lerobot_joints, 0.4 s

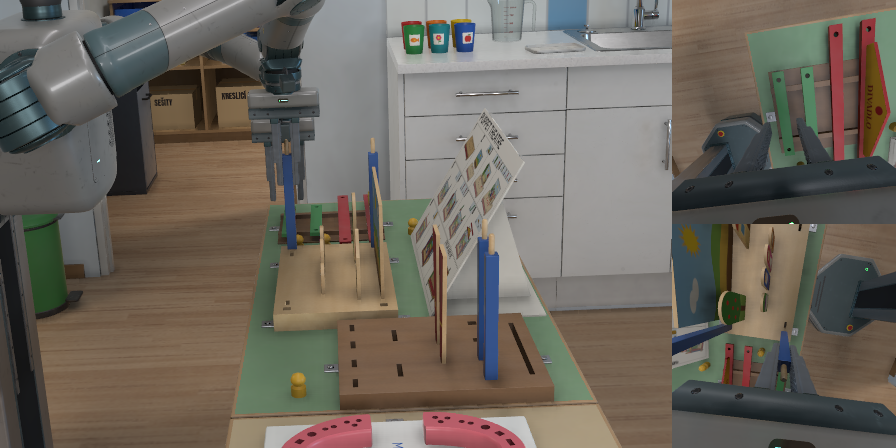R joints 114 -12 -109 99 -68 64 12, 422 193 150, 0 0 -100, -100 1 0, 17. L joints 91 79 -105 132 81 -80 -37, 408 412 54, 0 0 -100, 100 0 0, 46. Torso joints 656. Base. Camera 501 -1658 660, 0 95 -31, 100 -2 -4
{"right_j1.pos": 113.9, "right_j2.pos": -12.1, "right_j3.pos": -108.9, "right_j4.pos": 98.6, "right_j5.pos": -68.5, "right_j6.pos": 64.3, "right_j7.pos": 12.2, "right_grip.pos": 13, "left_j1.pos": 91.2, "left_j2.pos": 79.1, "left_j3.pos": -104.9, "left_j4.pos": 131.7, "left_j5.pos": 80.6, "left_j6.pos": -79.7, "left_j7.pos": -36.7, "left_grip.pos": 36, "t1.pos": 656.2, "forward.pos": 0.0, "left.pos": 0.0, "turn_left.pos": 0.0}

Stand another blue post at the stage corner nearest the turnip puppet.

{"right_j1.pos": 113.6, "right_j2.pos": -12.2, "right_j3.pos": -109.2, "right_j4.pos": 98.8, "right_j5.pos": -68.9, "right_j6.pos": 63.9, "right_j7.pos": 12.5, "right_grip.pos": 0, "left_j1.pos": 91.2, "left_j2.pos": 79.1, "left_j3.pos": -104.9, "left_j4.pos": 131.7, "left_j5.pos": 80.6, "left_j6.pos": -79.7, "left_j7.pos": -36.7, "left_grip.pos": 36, "t1.pos": 656.3, "forward.pos": -0.1, "left.pos": -0.1, "turn_left.pos": 0.0}
